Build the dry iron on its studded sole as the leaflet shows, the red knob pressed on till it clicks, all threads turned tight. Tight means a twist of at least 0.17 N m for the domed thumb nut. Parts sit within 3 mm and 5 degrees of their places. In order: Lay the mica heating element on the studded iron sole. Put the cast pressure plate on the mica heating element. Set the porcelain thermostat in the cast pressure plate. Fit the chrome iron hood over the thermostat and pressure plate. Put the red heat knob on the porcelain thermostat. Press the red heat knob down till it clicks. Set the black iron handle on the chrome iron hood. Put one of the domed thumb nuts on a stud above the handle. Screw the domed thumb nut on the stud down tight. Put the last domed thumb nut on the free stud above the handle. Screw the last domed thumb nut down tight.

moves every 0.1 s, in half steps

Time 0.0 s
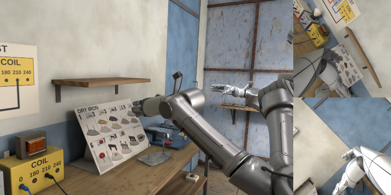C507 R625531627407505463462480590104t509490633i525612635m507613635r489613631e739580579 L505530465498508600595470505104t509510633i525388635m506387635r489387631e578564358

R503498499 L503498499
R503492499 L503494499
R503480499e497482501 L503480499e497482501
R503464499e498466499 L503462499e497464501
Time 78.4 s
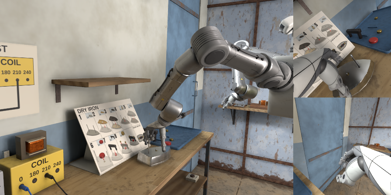C507 R636560628452579538527472592032t515527634i526575635m507575636r489543571e662463634 L514592511500600503568502426104t509509633i526388635m507389635r489457571e552479435

hold
hold
Li499500500m500507500
Lt500501500i496499500m498531494
Li493499499m499556471
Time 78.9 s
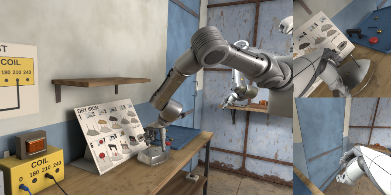C507 R636560628452579538527472592032t515527634i526575635m507575636r489543571e662463634 L514592511500600503568502426093t509510633i523389635m506411632r489457571e552479435

Li492499499m500551452
Lm501528459
Lm501508479
Lm501502492
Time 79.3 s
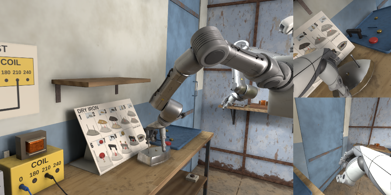C507 R636560628452579538527472592032t515527634i526575635m507575636r489543571e662463634 L514592511500600503568502426073t509510633i516388634m506452586r489457571e552479435

Lm500501494
L504496499t500497501i500502501
L504482499t501493501i500505501
L504460501t502490501i500508501
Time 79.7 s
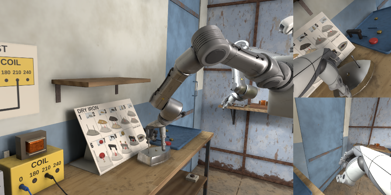C507 R636560628452579538527472592032t515527634i526575635m507575636r489543571e662463634 L514589511500600503568502426066t510504634i516392635m506453581r489457571e552478434

L504430501t502490500i500510500
L507410504t501492500i500510500
L516414530500498500500t502492498i500510498
L527434561t502491494i500510494
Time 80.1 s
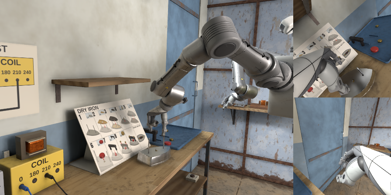C507 R636560628452579538527472592032t515527634i526575635m507575636r489543571e662463634 L516573515500600503568502427046t512492633i516407634m506453581r489457571e558472429

L535466589498496499500t502490492i500510491
L539492603498494499500t502495494i500504495e448516565
L541512608t501496495i500504495e437524585
L541522608497496501500t500495499i500504499m500500499
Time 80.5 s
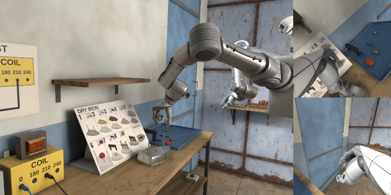C507 R636560628452579538527472592032t515527634i526575635m507575636r489543571e662463634 L524572536501600502571501429033t514484625i516415626m506453581r489457571e549475440

L542538599t501483498i502517496m500500497r500500498
L541546597497496501500t500500499i500500499m501500500r500500501
L539558590497496501500t499498500i500503499m501500500r499500500
L535568582499496502500t499507499i499492500m500500502r500500501
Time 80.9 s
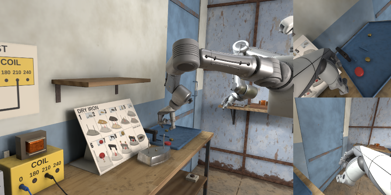C507 R636560628452579538527472592032t515527634i526575635m507575636r489543571e662463634 L531583556501600500573500431026t515479625i517421625m507453580r489457571e538485462

L526578563
L520582542500498500500
L511568518
L505548504e495530528
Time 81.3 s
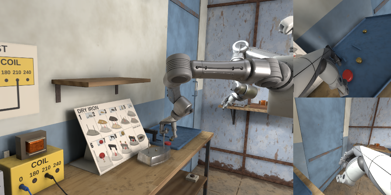C507 R636560628452579538527472592032t515527634i526575635m507575636r489543571e662463634 L534598564501600500574499432031t514482624i516417624m507453581r489457571e534498476

L503522499
hold
L503498499
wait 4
L501498498
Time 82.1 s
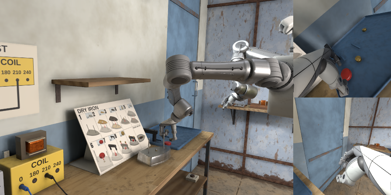C507 R636560628452579538527472592032t515527634i526575635m507575636r489543571e662463634 L534601564501600500574500432031t514482624i516417624m507453581r489457571e534499478

hold
hold
hold
L502508501
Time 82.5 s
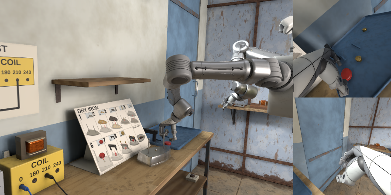C507 R636560628452579538527472592032t515527634i526575635m507575636r489543571e662463634 L534601563501600500574500432031t514482624i516417624m507453581r489457571e534499478

L502520501
L503526499
L503526499
L503520499
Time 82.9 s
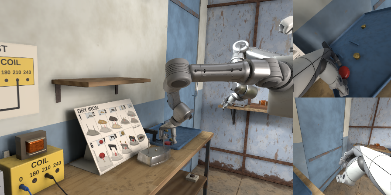C507 R636560628452579538527472592032t515527634i526575635m507575636r489543571e662463634 L534607563501600500574499432031t514482624i516417624m507453581r489457571e534502479

L502514501
hold
hold
Li500499501
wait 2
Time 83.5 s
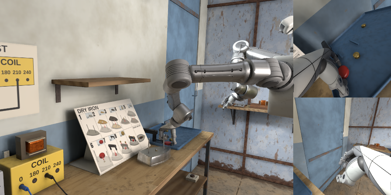C507 R636560628452579538527472592032t515527634i526575635m507575636r489543571e662463634 L534608563501600500574500432031t514483623i516418624m507453581r489457571e534503479

L504504499t501498499i500501500
Lt501495499i500504500
hold
Lt501496500i501505500
Li500505500
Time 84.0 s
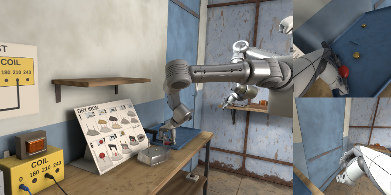C507 R636560628452579538527472592032t515527634i526575635m507575636r489543571e662463634 L533608564500600501574500432025t515478622i517420623m507453581r489457571e534504479

Li500505500
Lt500501500i500501500
Lt500497499i500503499m500500498r500500499
L504500499t500496499i500504499m500500496r500500497
L504490499t500495499
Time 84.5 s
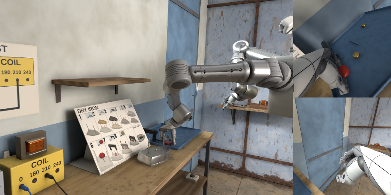C507 R636560628452579538527472592032t515527634i526575635m507575636r489543571e662463634 L534608563500600500574500432023t515477622i517422623m507453579r489457570e534504479

L504472499i500504500m500500497r500500497
L503442499t500495499i500505499m500500497r500500497
L503418497i501505499m500500497r500500497
L507404485m500500497r500500497
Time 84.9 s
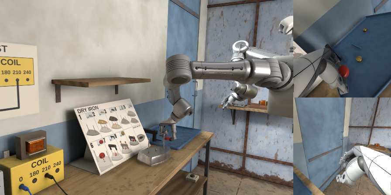C507 R636560628452579538527472592032t515527634i526575635m507575636r489543571e662463634 L534598563500600500574500432022t515477622i517423623m507453574r489456566e534497476

L510400469t500495500m500500497r500499497
L516412442500502500500
L523430419500504500500m500499497r500499498
L518444405498504499500
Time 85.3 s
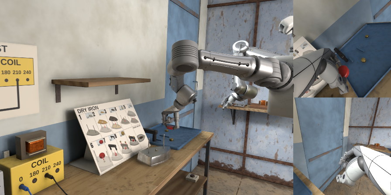C507 R636560628452579538527472592032t515527634i526575635m507575636r489543571e662463634 L537580552500600501573501431022t515476622i517423623m507453571r489455563e538484461

L509454398498504499500
L491464396498506499500
L471472399501506498500
L448480406501504498500
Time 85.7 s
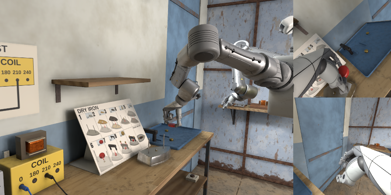C507 R636560628452579538527472592032t515527634i526575635m507575636r489543571e662463634 L535572531500600500570500429023t515476622i517423623m507452570r489455562e550475439

L433488414500504500500
L424498421498504499500
L422504434500504500500
L443524455
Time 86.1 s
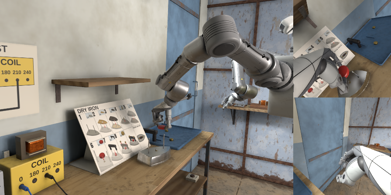C507 R636560628452579538527472592032t515527634i526575635m507575636r489543571e662463634 L519571515500600500568500427023t515476622i517423623m507452570r489455562e559472429

L470544476
L492554491500502500500
L501554498
L504554499
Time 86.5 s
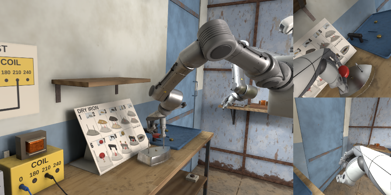C507 R636560628452579538527472592032t515527634i526575635m507575636r489543571e662463634 L515582511501600500567500426023t515476622i517423623m507452570r489455562e555475432

L504550499
L504544499
L504534501e480514523
L503518499
